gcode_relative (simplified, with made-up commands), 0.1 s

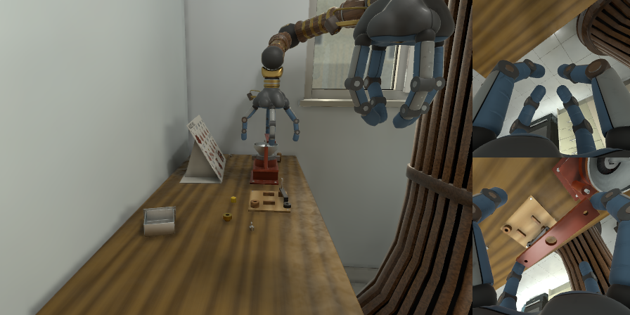R 474 -248 214, 1 0 -100, -99 12 -1, 172, tips 0 -96 179, 88 0 179, 0 96 179, -88 0 179. L 413 417 368, 0 0 -100, 0 -100 0, 36, tips 0 28 179, 27 0 179, 0 -27 179, -27 0 179. Base. Camera 703 892 420, -9 -97 -24, -100 9 0

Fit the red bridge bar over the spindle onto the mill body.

T1 G91 G1 X-1.6 Y-21.8 Z7.3 A0.2 B-0.4 C-0.6 S172.3
T2 G91 G1 X0.0 Y0.0 Z0.0 A0.0 B0.0 C0.0 S35.3
